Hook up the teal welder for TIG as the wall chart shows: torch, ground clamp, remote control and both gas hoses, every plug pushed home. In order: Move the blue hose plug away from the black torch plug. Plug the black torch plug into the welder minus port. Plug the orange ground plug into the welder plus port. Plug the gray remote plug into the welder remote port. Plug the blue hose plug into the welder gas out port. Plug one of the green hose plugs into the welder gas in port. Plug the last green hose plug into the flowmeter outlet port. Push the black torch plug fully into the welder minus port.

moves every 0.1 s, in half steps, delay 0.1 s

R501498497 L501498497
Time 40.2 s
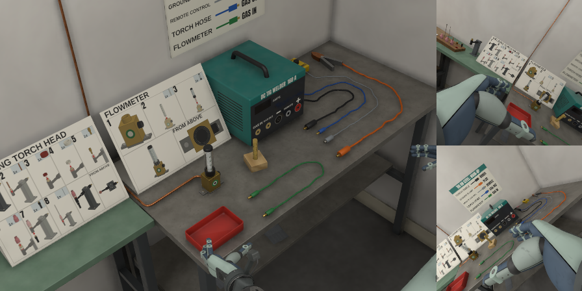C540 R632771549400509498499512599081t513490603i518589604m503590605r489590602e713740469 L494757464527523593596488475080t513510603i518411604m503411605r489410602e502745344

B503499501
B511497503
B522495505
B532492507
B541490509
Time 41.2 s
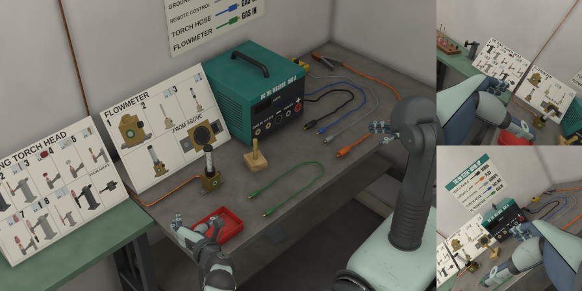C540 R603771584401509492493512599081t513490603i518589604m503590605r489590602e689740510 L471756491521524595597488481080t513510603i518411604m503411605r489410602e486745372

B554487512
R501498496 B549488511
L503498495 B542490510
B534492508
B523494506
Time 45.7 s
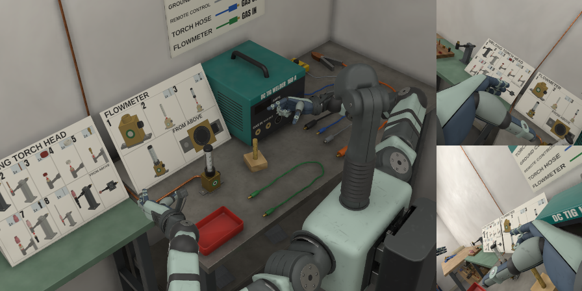C540 R539774610436507423423486563060t513489603i513588604m505536563r492534556e632749585 L452757510517523596598488486080t513510603i518411604m503411605r489410602e473745391

R508534537519506467500e460448506
R518522543521508468500e463446503
R525510547524508469500e464446499
R532498547524508471500e470448493
R535488545523510474500e476450491
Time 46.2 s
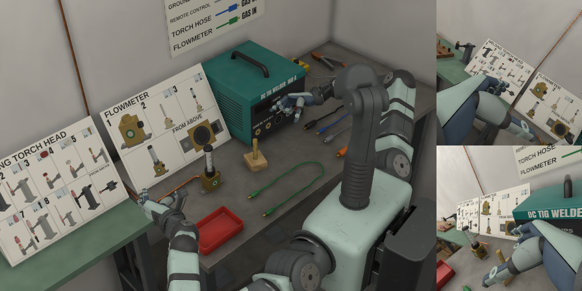C540 R544782624439544434426498567060t513489603i513588604m505536563r492534556e620732587 L452757510517524596598488486080t513510603i518411604m503411605r489410602e473745391

R537480545524510476500e480454490
R536476541522508478500e482460489
R534474535520508483500e484466488
R530474528517508486500
R526478521513506489500
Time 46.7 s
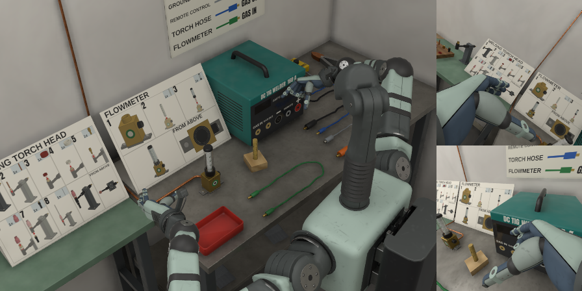C540 R553777635444566450432498573060t513489603i513588604m505536563r492534556e616721583 L452757510517523596598488486080t513510603i518411604m503411605r489410602e473745391

R519482515508504493500
R511488507505502494500
R504494501
hold
hold
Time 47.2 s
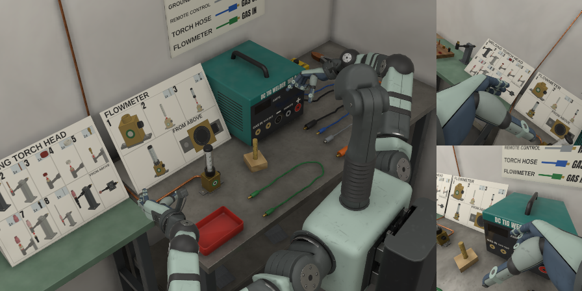C540 R556775638446571454433498574060t513489603i513588604m505536563r492534556e616718582 L452757510517524596598488486080t513510603i518411604m503411605r489410602e473745391

R501498497
hold
hold
R503496495
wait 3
B500498500
B498490500
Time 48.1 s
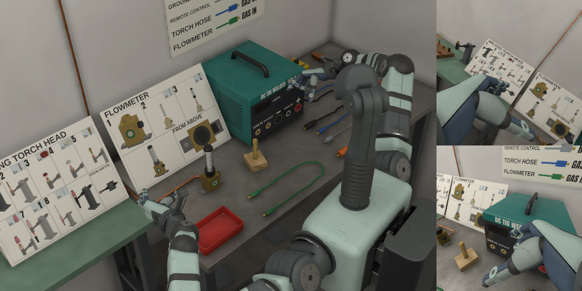C540 R556774638446571454433498574060t513489603i513588604m505536563r492534556e616718582 L452757510517523596598488486080t513510603i518411604m503411605r489410602e473745391

B495477500
B492464501
B490455501
B489449500
B489448500
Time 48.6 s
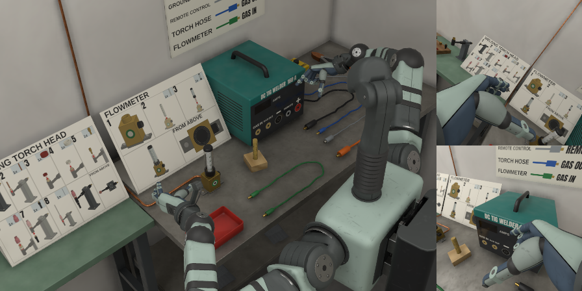C540 R571774648446571454433498574060t513489603i513588604m505536563r492534556e633718594 L467756520516523596598488486080t513510603i518411604m503411605r489410602e490745404

B490452501
B492461501
R493496492502500499500 B494472500
B497486500
hold
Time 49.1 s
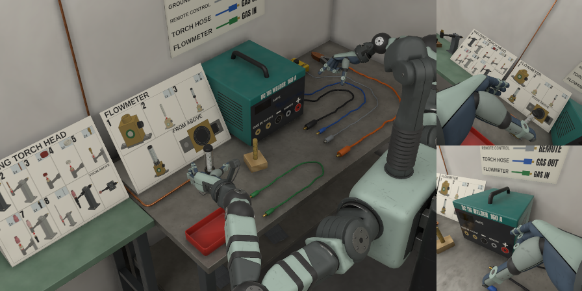C540 R588775663446570454433497574060t513489603i513588604m505536563r492534556e647717606 L485756535516524596598488486080t513510603i518411604m503411605r489410602e505746415

hold
hold
hold
hold
hold
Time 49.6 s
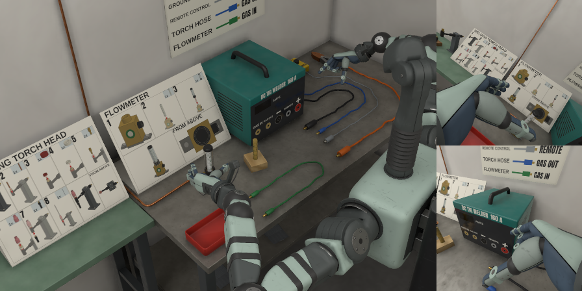C540 R587774662447571454433497574060t513489603i513588604m505536563r492534556e647718606 L484757534516523596598487486080t513510603i518411604m503411605r489410602e505745415

hold
R499496496
hold
Ri500499500
R503512497t500503501i500496501
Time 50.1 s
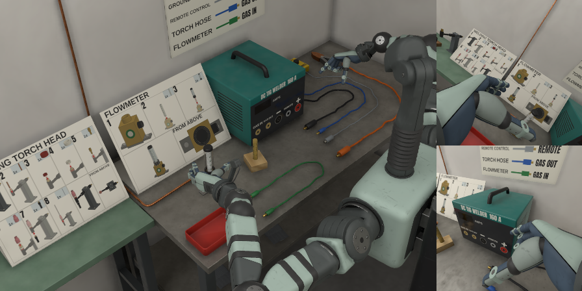C540 R588774662446571454433497574060t513489603i513587604m505536563r492534556e647718606 L484757534516523596598488486080t513510603i518411604m503411605r489410602e505745415

R503534497t500507501i500494501
R504556499t500510501i500493500
R504572501t500511500i500493499
R504584499t500511500
R504588499t500511500i500495499
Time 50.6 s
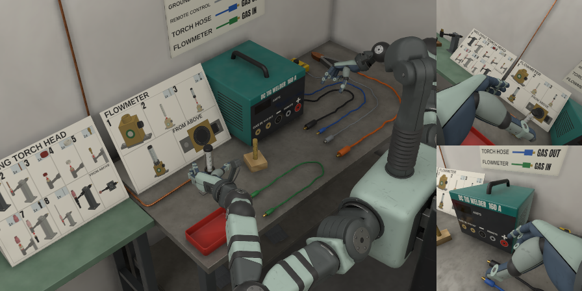C540 R588789662446571454433498574041t513501604i513574606m505536563r492534556e646726610 L484757534516523596598488486080t513510603i518411604m503411605r489410602e505745415

R504584499t500511500i500493500
R506578498t500511500i500490500
R505562496500502500500t500509500i500489500
R503544497t500499500i500499500
R501524497t501513497i501485497m500500498r500500498
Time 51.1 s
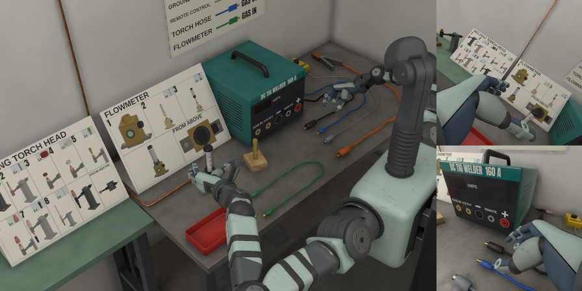C540 R589810662446571454433498575020t513517605i513562606m505536563r492534556e646739615 L484757534516524596598488486080t513510603i518411604m503411605r489410602e505745415

R501508497t500499500i500498500m500500499r500500499
Rt499502500i499497500
Rt500505499i500495499
Rt500499500i500501500m500500501r500500501
R491510490t500500501i500501500
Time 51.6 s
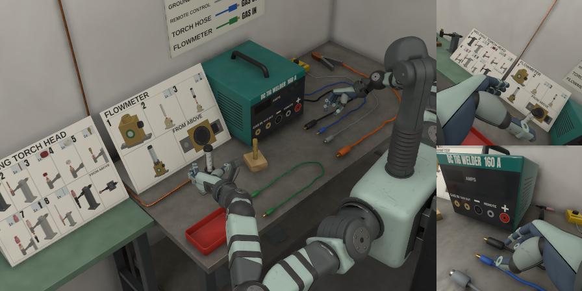C540 R589812662446571454434498575011t513522604i513555604m505536562r492534555e646740615 L484757534516523596598488486080t513510603i518411604m503411605r489410602e505745415

R478528478
R471542469501500502500
R471548469t500501500
R478546476
R489538487500500500500
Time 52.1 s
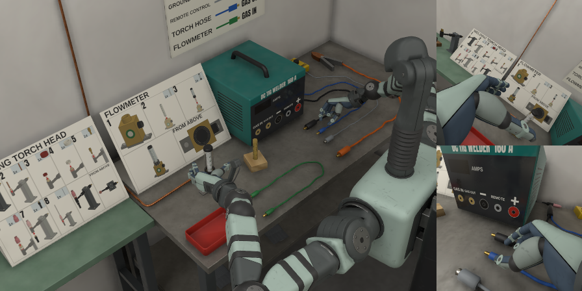C540 R583822657446571455434497575014t513521605i513557605m505536562r492534556e641744616 L484757534516524596598488486080t513510603i518411604m503411605r489410602e505745415

R498528494
R501520497
R501512497
hold
Rt497499500
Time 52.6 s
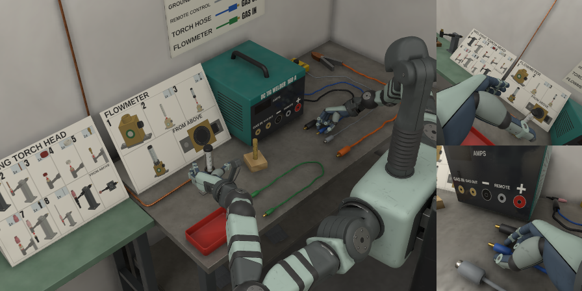C540 R582827656446571455434497575013t515522605i513557605m505536562r492534556e640749617 L484756534516523596598488486080t513510603i518411604m503411605r489410602e505745415

Rt496499500
Ri499502501
R501502496t497503500i499498501
R501500496t497505500i499496500
R501498496i500494500
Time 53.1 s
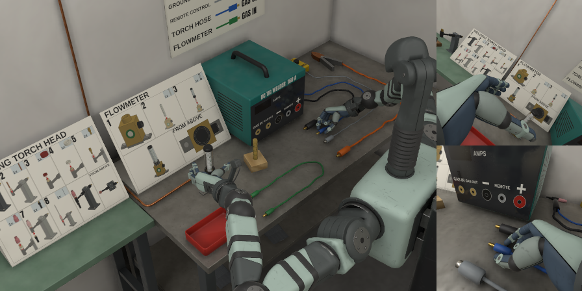C540 R582827656446571455434497575011t514522605i512556606m505536562r492534556e640748617 L484757534516523596598488486080t513510603i518411604m503411605r489410602e505745415

Rt499505500i501493500
Rt499505500i501494500
Rt499506500i501494500
Rt498503499i500497499
Rt499509497i501491497m500500499r500500499
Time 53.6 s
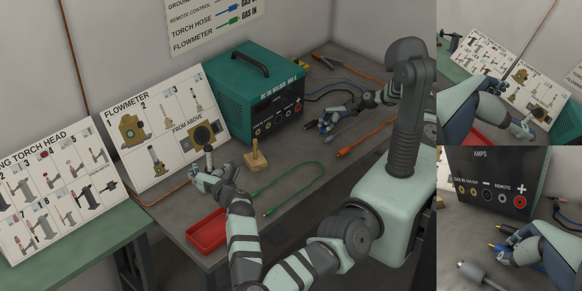C540 R582827656446571455434497575005t514526605i513550606m505536562r492534556e640748617 L484757534516523596598488486080t513510603i518411604m503411605r489410602e505745415

Rt500515494i503485493m500500497r500500497
Rt500517494i503485494
Rt500515495i502487495m500500497
Rt499509497i500492497m500500497r500500498
R499484496t499508498i500493498r500500498
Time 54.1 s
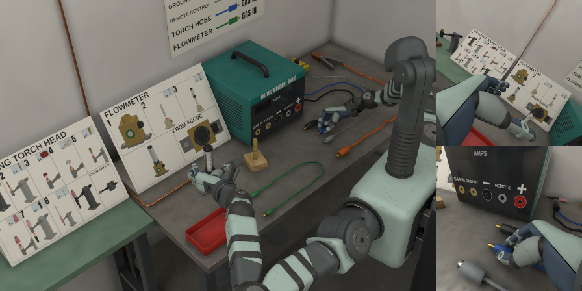C540 R582827656446571455434497575004t514527605i514549605m505536558r492534552e640748617 L484757534516523596598488486080t513510603i518411604m503411605r489410602e505745415

R496462495m500500497r500500498
R480460477500502500500r500500498
R457474451500504500500
R439490433500506500500t501508497m500500498r500500498
R431500427500508500500
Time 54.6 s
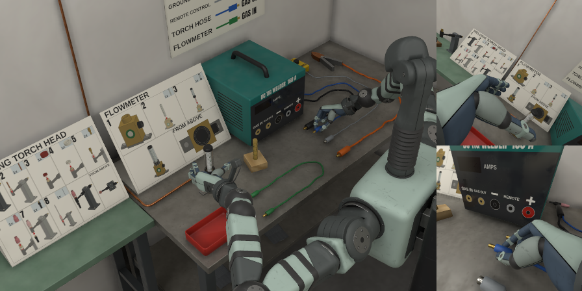C540 R573821646444570456436497577004t513527605i513549606m505537555r492534550e636736615 L484756534516523596598488486080t513510603i518411604m503411605r489410602e505745415

R429506428500508500500
R431512429500508500500t502508498m500501499r499501499
R441516439500506500500
R453516452501504502500
R466516465
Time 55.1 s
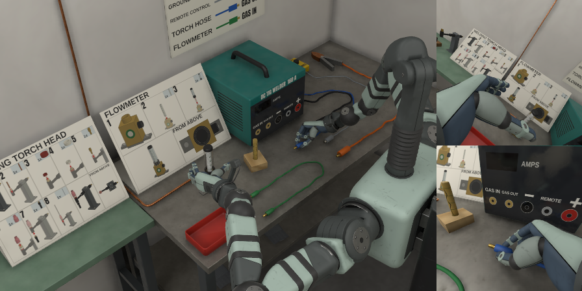C540 R556824630442571460441497581004t513527604i513549606m505538554r491535548e624733614 L484757534516523596598488486080t513510603i518411604m503411605r489410602e505745415

R478518476
R488514487
R496504495
hold
R502500499500502500500r500501499
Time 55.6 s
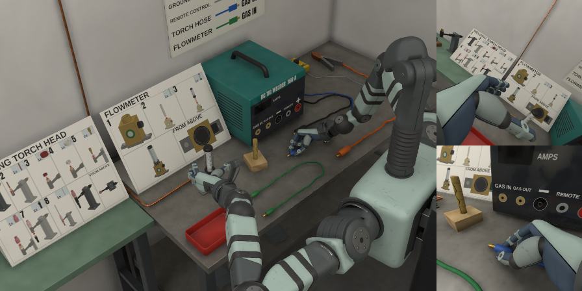C540 R552827627442571460441497581004t514527604i513550606m505538554r491535548e621735615 L484757534516523596598488486080t513510603i518411604m503411605r489410602e505745415

hold
Rt501507498
Rt500503499i500496499
Rt500499500i500501500r500499501
hold
Ri500501500
Rt500499500i500501500
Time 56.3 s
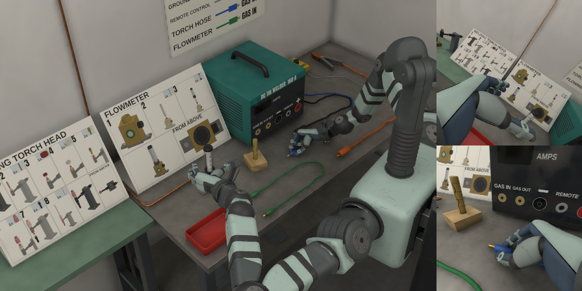C540 R552827627441571460442497581006t514525604i513551606m505538554r491535548e621735615 L484757534516523596598488486080t513510603i518411604m503411605r489410602e505745415

Rt500498500i500502500
Rt500494500i499507500m500500501
Rt499492500i499509499m500501503r500499504
Rt498492500i499509499m500499506
Ri499506499m500500504r500499505
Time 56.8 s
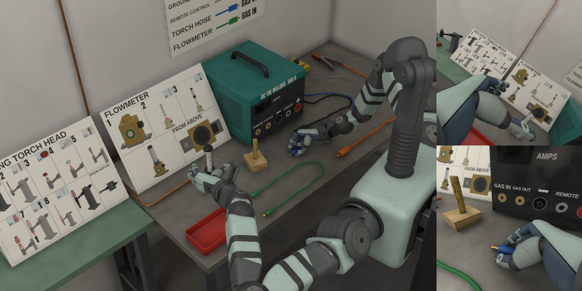C540 R552827627441571460442497581015t514520604i513557605m505538556r491534550e621735615 L484757534516523596598488486080t513510603i518411604m503411605r489410602e505745415

Rt497495500i500500501r501500504
Ri500497500m500500502
Rm500500502r500500502
Rt498502501i500498500m500499503
Rt499504500i501496500
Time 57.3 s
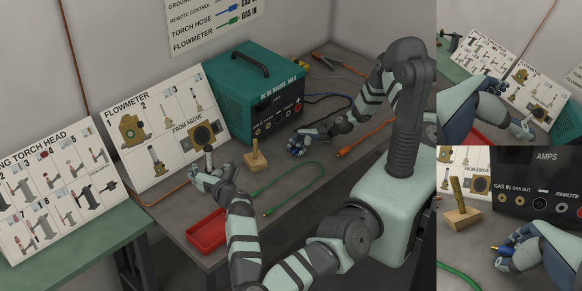C540 R552827627441571460442497581018t514517604i512558605m505537560r492534555e621735615 L484757534516523596598488486080t513510603i518411604m503411605r489410602e505745415

Rt500511498i502490498m500500499r500500498
Rt500518496i502483495m500500497
R500486500t500516496r500500497
R502466499t498495502i498509502m500500502r500500502
R502450499t499492502i499511503m500500502
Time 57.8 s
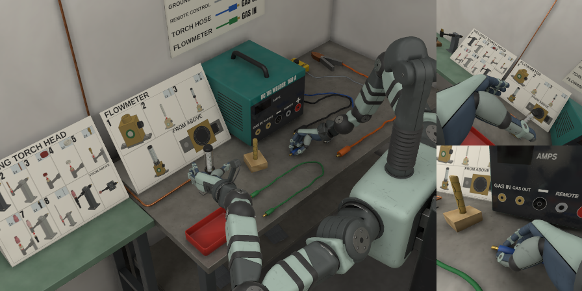C540 R552825627441571460442497581004t514527603i513550604m505536559r491534553e622732614 L484757534516523596598488486080t513510603i518411604m503411605r489410602e505745415

R501444497t499492502i499511502m500500502r500500502
R501450497t500497500i500503500m500500502
R502460499i500499499m500500501
R501474502t500501499
R500488500t500501500i500499500
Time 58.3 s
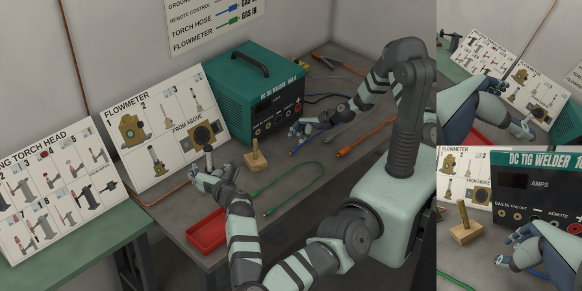C540 R552812626441570460442497581015t513520605i513559605m505536562r491534555e625722610 L484757534516523596598488486080t513510603i518411604m503411605r489410602e505745415

Ri500499500
hold
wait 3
R503500501
hold
hold
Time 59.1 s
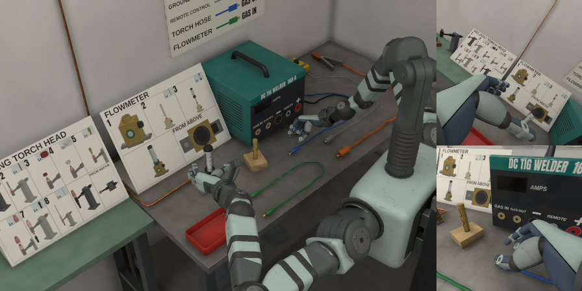C540 R552812627441570460442497581014t513521605i513558605m505536562r491534555e625722610 L484757534516523596598488486080t513510603i518411604m503411605r489410602e505745415

hold
Rt500499500i500502501m500500501
Rt500492501i500507501m499501510
Rt500482501i503519501m498514531
Rt500477500i505522500m499538540
Rt500478498i505519499m500546530
Rt500484497i505510498m502535511
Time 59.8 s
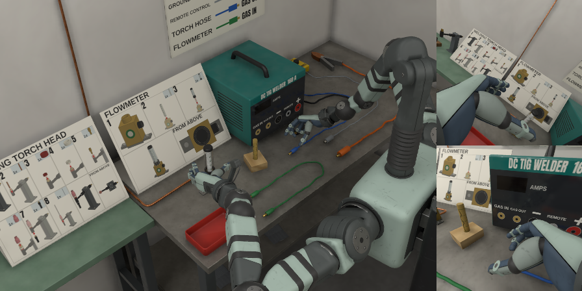C540 R552812627441570460442497581065t512498605i517582606m504568604r491534555e625722610 L484757534516523596598488486080t513510603i518411604m503411605r489410602e505745415

Ri503507498m501518500
Rm501510500
Rm500506500
hold
hold
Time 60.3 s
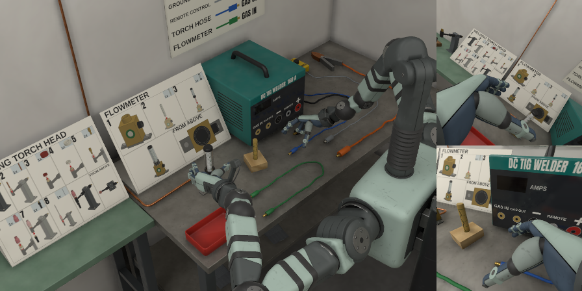C540 R552812627441570460442497581081t512489603i520589604m505589605r491534555e625722610 L484757534516523596598488486080t513510603i518411604m503411605r489410602e505745415

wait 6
R514498519500498500500t500506501i500495501m500498500
R530498541500496500500t500510501i500492501m500495500
R541496563500496500500t500512501i500490501m500492500
R547498575503494501500t500511500i500490500m500490500
R551498580503492501500t500511500i500490500m500489500
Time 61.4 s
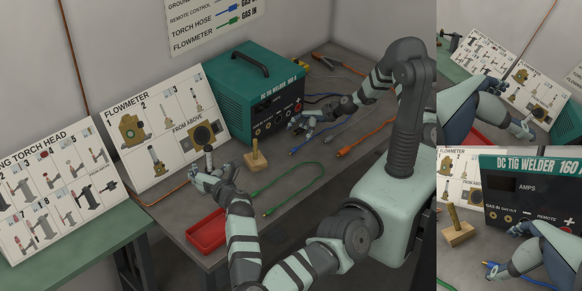C540 R559812637442570459439497579068t513500604i520579606m505583605r491534555e631726612 L484757534516523596598488486080t513510603i518411604m503411605r489410602e505745415

R553498582500494500500t500511500i500489500m500489500
R551496582501494502500t500511500i500489500m500489500
R551496580501494502500t500506500i500493500m500489500
R547498575503494501500t500504500i500496500m500495500
R543498568503494501500t500503500i500497500m500495500
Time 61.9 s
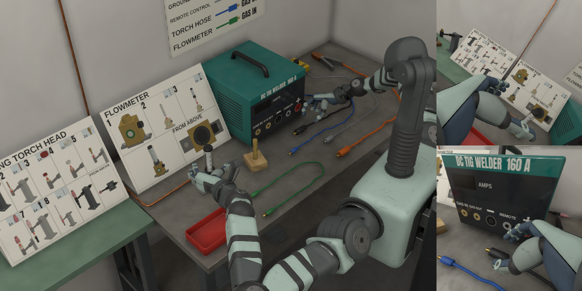C540 R573812660444570455434496575038t513514604i520564606m505566605r491534555e638741616 L484757534516523596598488486080t513510603i518411604m503411605r489410602e505745415

R533498552t500499500i500499500m500499500
R524498535500498500500t500504499i500496499m500497499r500500499
R512496517t500501500i500499500m500499500r501500500
Rt500502500i500498500m500499500r501500500
Rt501508499i500496499m500496499r500500499
